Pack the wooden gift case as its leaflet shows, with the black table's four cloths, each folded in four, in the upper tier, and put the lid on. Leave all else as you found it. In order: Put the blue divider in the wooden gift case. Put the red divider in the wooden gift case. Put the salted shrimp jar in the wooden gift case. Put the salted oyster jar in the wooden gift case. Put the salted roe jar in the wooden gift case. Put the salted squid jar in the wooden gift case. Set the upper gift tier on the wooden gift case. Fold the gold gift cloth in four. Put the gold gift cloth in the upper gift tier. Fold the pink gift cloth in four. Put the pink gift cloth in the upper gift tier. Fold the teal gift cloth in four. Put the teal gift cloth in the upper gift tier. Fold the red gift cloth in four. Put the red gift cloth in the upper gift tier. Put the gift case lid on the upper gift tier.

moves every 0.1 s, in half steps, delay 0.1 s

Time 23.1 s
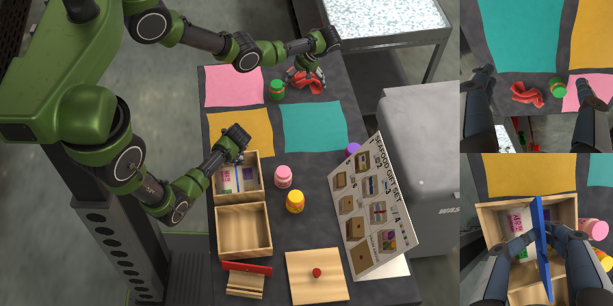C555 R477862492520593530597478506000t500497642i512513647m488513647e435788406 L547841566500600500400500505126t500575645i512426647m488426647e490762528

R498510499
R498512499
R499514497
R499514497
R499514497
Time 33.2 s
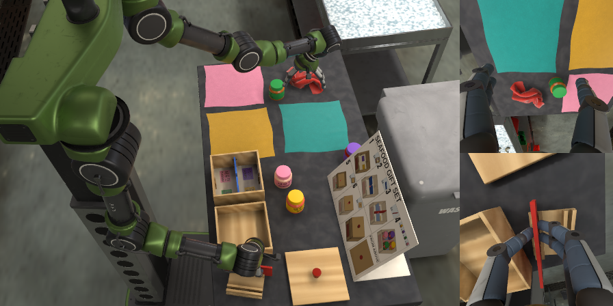C555 R498876395508600499485500401003t500490646i512510647m488510647e410790389 L547841566500600500400500505126t500575645i512426647m488426647e490761528

Ri500478489m500478489
Ri500478488m500478488
Rt500524485
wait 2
R498494499
R498486499
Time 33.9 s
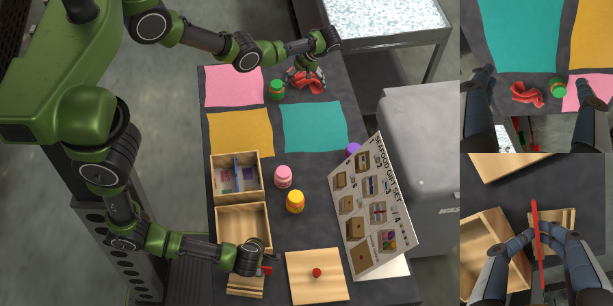C555 R498877395508600499485500401000t500492644i512509646m488509646e410790389 L547841566500600500400500505126t500575645i512426647m488426647e490761528

R498474499
R498462499
R503444499
R504430501
R508416503
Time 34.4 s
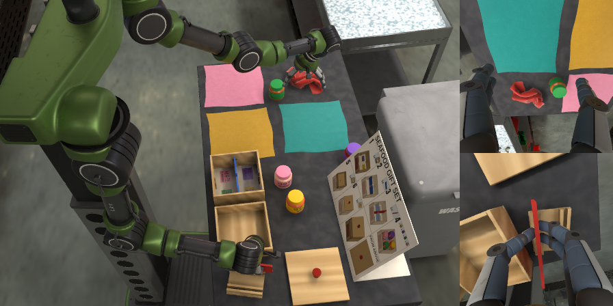C555 R498872395508600499485500401000t500492644i512509646m488509646e408790389 L547841566500600500400500505126t500575645i512426647m488426647e490761528

R510410508
R506418524500498500500
R500436545
R493460572500494500500
R488478591500492500500
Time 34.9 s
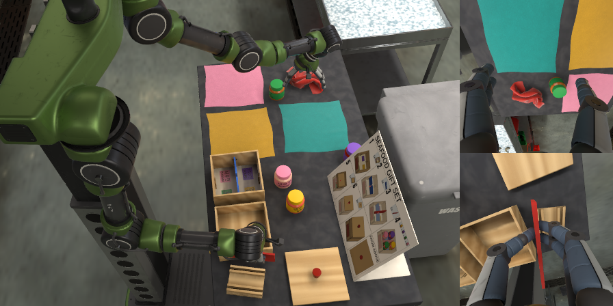C555 R500854398509600499486500401000t500492644i512509646m488509646e406790388 L547841566500600500400500505126t500575645i512426647m488426647e490761528

R484492603500490500500
R482496606503492499500
R481496608503492499500
R481496608503492499500
R481496608502490501500
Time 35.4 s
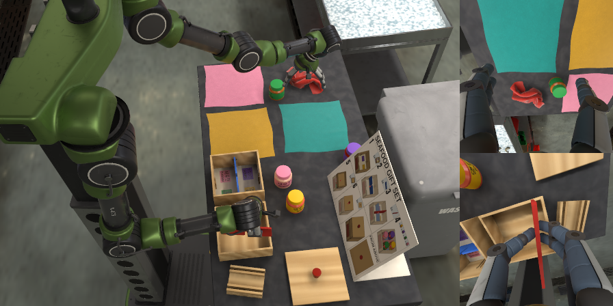C555 R497851420509600499491499400000t500492644i512509646m488509646e407790384 L547841566500600500400500505126t500575645i512426647m488426647e490761528

R483498609502490501500
R481498608502490501500
R481498608503492499500
R481496608503492499500
R481496608503492499500t500524486m500477488
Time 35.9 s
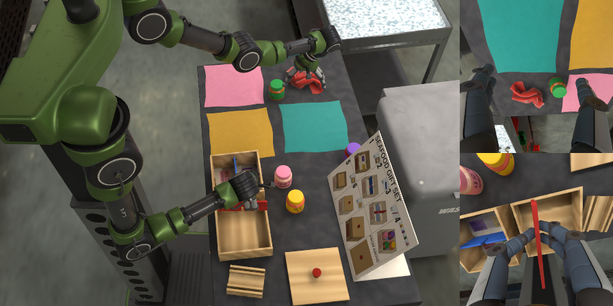C555 R494851443509600499498499400000t500492644i512509646m488509646e414791383 L547841566500600500400500505126t500575645i512426647m488426647e490761528

R481496608502490501500
R480496608502490501500
R482498602502490501500
R483500594502492501500
R485504582502494501500
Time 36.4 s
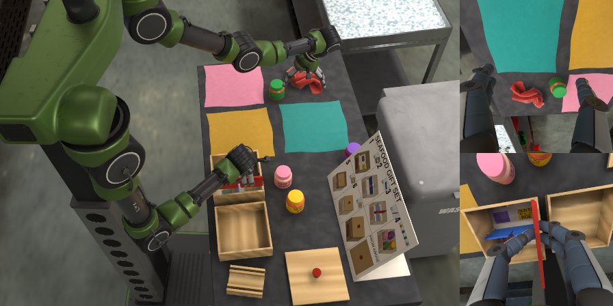C555 R492850465509600500504499400000t500492644i512509646m488509646e425791389 L547841566500600500400500505126t500575645i512426647m488426647e490761528

R485506569502494501500
R487510559
R488510551500496500500
R490508539500496500500
R492504527
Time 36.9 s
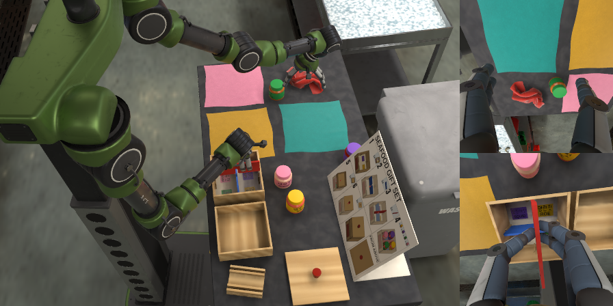C555 R489852482509600500509500400000t500492644i512509646m488509646e431790398 L547841566500600500400500505126t500575645i512426647m488426647e490762528

hold
hold
R498500499503500499500
hold
hold
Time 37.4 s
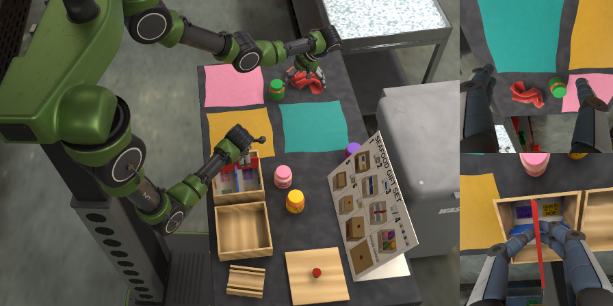C555 R489853486509600500510499401000t500492644i512509646m488509646e432790400 L547841566500600500400500505126t500575645i512426647m488426647e490762528

hold
R497498497497500501500t500523487i500477488
R497500497497500503500
R499500497492500504500
R499502497490500505500
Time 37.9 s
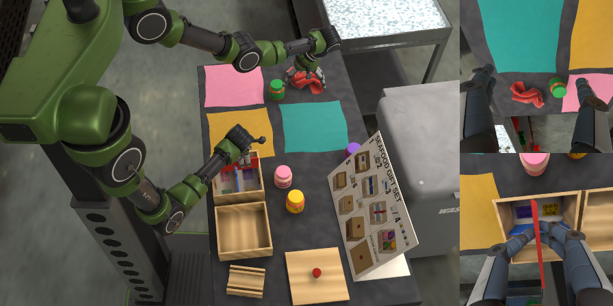C555 R489853486508600500510499401000t500492644i512509646m488509646e432790400 L547841566500600500400500505126t500575645i512426647m488426647e490762528

R501502498487500506500
R499504497487500506500
R499506497490500505500
R499506497492500504500
R499510497
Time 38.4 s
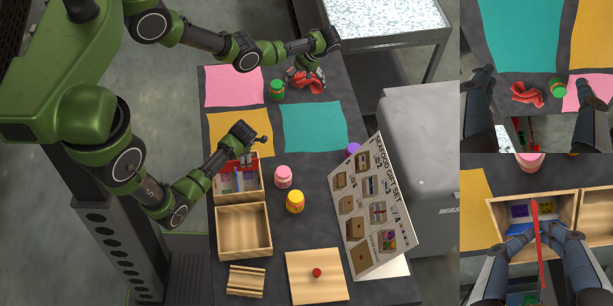C555 R489854486504600492510491401000t500492644i512509646m488509646e435789404 L547841566500600500400500505126t500575645i512426647m488426647e490762528

R501508498497500501500
R501508498
R501506498
hold
R501500498
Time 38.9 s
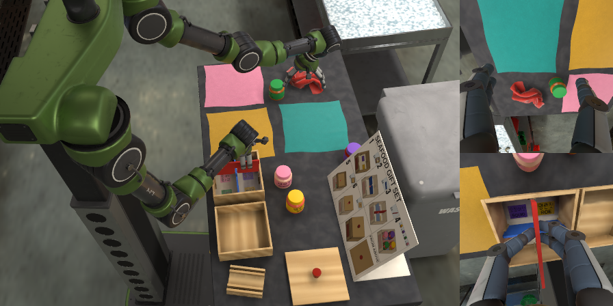C555 R489856486503599490511489401000t500492644i512509646m488509646e437788406 L547841566500600500400500505126t500575645i512426647m488426647e490762528

hold
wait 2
R498500499
R498500499501500498500
R496502499
R494502498501500496500
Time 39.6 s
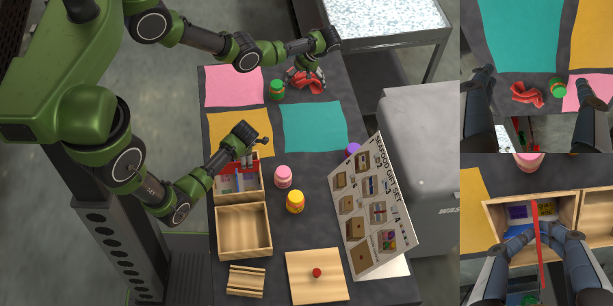C555 R490856486503599490510490401000t500492644i512509646m488509646e437788406 L547841566500600500400500505126t500575645i512426647m488426647e490762528

R494504498502500494500
R494506498
R496508499501500496500t500523488m500476487
R496510499501500496500
R497514497
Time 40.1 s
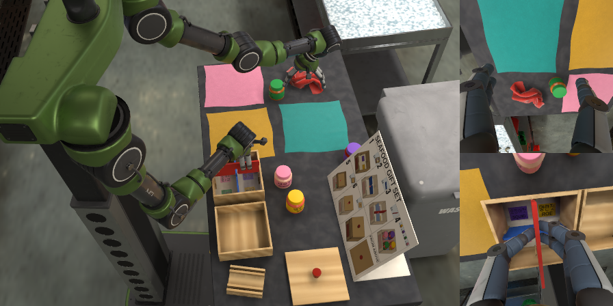C555 R489858486506599491510490401000t500492644i512509646m488509646e436789405 L547841566500600500400500505126t500575645i512426647m488426647e490762528

R497516497
R499516497
R499514497
R498510499
R498506499
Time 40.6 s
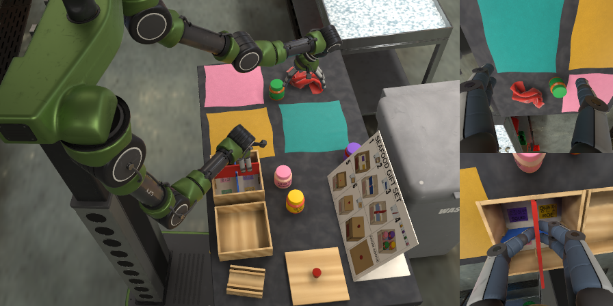C555 R489861486507599491510490401000t500492645i512508646m488508646e435789405 L547841566500600500400500505126t500575645i512426647m488426647e490762528

R498502499
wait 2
R497500497
R497502497
R499506497
R499510497
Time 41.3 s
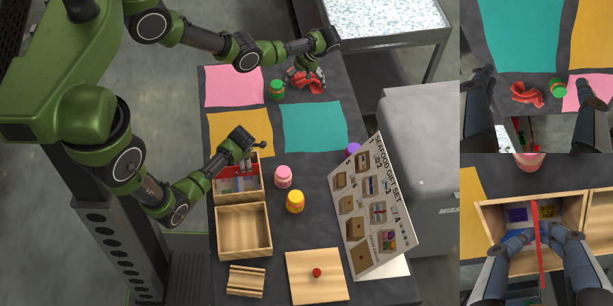C555 R489862486507599491510490401000t500492645i512508646m488508646e435789405 L547841566500600500400500505126t500575645i512426647m488426647e490762528

R499512497
R497514497
R498514499
R498514499
R496516499
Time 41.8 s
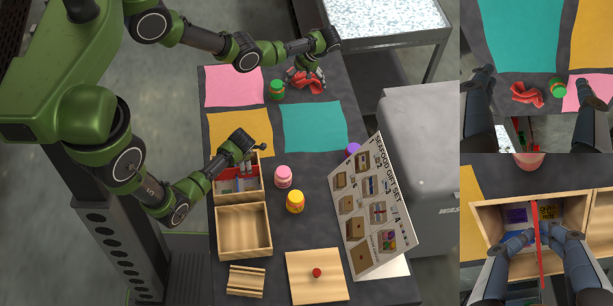C555 R489865485507599491510490401000t500492645i512508646m488508646e436788405 L547841566500600500400500505126t500575645i512426647m488426647e490762528

R497518497
R497520497
R499520497
R499518497
R498516499
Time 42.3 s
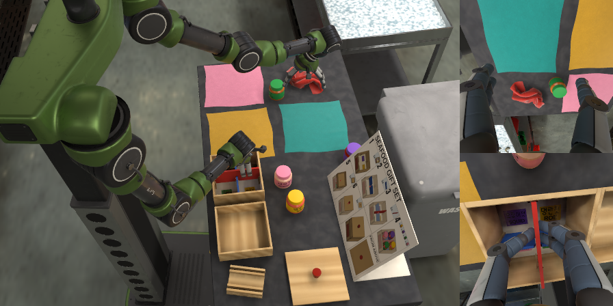C555 R489869485507599491510490401000t500492645i512508646m488508646e436788406 L547841566500600500400500505126t500575645i512426647m488426647e490762528

R498512499
R496508499
hold
R499500497
hold
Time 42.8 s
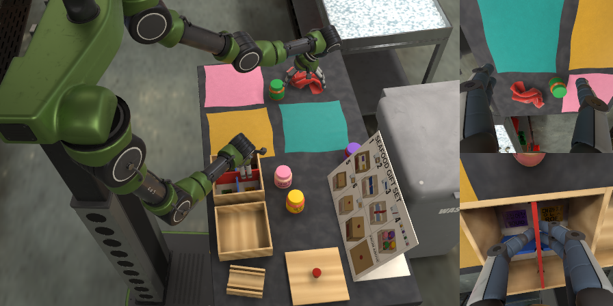C555 R489872486507599491510490401000t500492645i512508646m488508646e437788407 L547841566500600500400500505126t500575645i512426647m488426647e490762528

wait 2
R498500499
R498502499
R498508499
R497512497
R497516497
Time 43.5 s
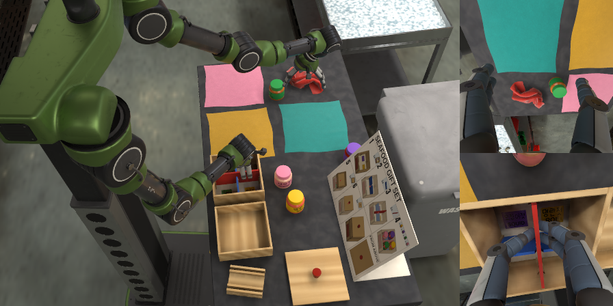C555 R489873486507599491510490401000t500492645i512508646m488508646e437788407 L547841566500600500400500505126t500575645i512426647m488426647e490762528

R497516497
R498516499
R498514499
R498510499
R499508497
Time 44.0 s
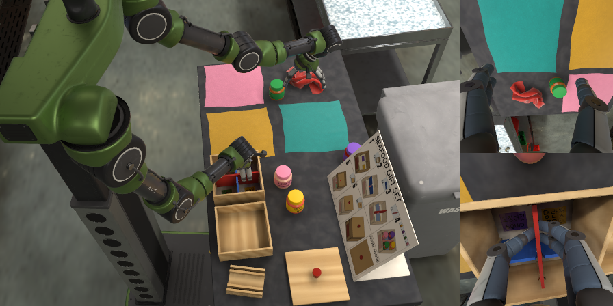C555 R489877486507599491510490401000t500492645i512508646m488508646e438787409 L547841566500600500400500505126t500575645i512426647m488426647e490762528

R497506497
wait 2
Rt500517491i500482491m500482490
R499504497t500506497i500494497m500493497
R499502497t500499500i500501500m500501500
R499500497t500498500i500502500m500502500
